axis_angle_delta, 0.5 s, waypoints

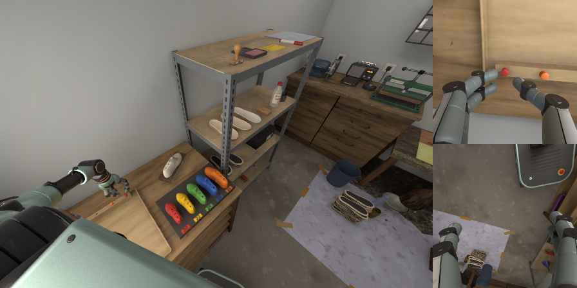R 181 -279 938, 1 -10 -99, 15 98 -10, 126, tips 0 -75 146, 12 74 147, -12 74 147. L 314 642 916, 8 -4 -100, -89 45 -9, 22, tips 0 20 146, 12 -19 147, -12 -19 147. Base. Camera 126 30 1680, 65 24 -72, 35 -94 0

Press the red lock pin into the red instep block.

right position: 0.0 0.0 0.0; rotation: 0.34 -0.74 -0.59 0.2; index: 0.0 0.0 0.0; middle: 0.0 0.0 0.0
left position: 0.2 0.1 -2.0; gripper: 2.2; thumb: 0.0 0.1 0.0; index: 0.0 -0.1 0.0; middle: 0.0 -0.1 0.0
base: 0.0 0.0 0.0
